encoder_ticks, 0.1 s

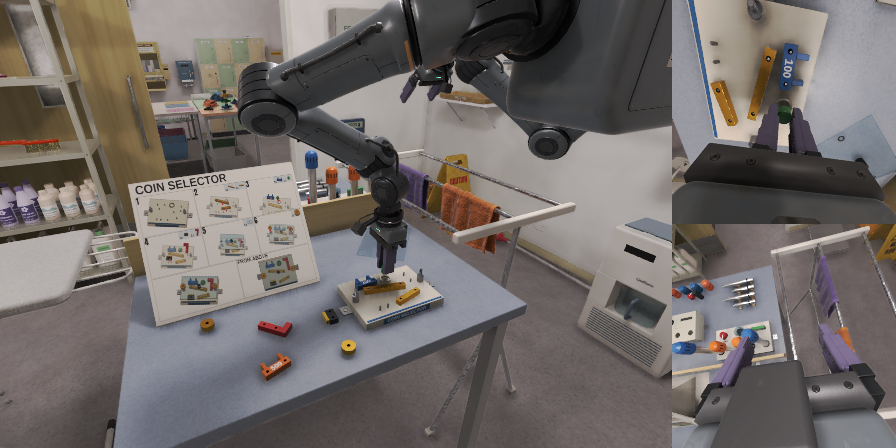R joints 36 5 -31 109 0 -99 32, 608 -71 419, 70 0 -72, 0 -100 0, 94. L joints 62 52 -111 119 -58 -36 60, 264 233 64, 0 0 -100, 100 -2 0, 19. Torso joints 675. Base. Camera -359 627 547, 83 -35 -45, -39 -92 -2
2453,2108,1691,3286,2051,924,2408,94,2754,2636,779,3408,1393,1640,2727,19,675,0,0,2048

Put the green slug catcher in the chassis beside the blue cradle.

2453,2108,1690,3286,2051,924,2408,94,2752,2633,779,3406,1395,1640,2723,0,675,0,0,2048
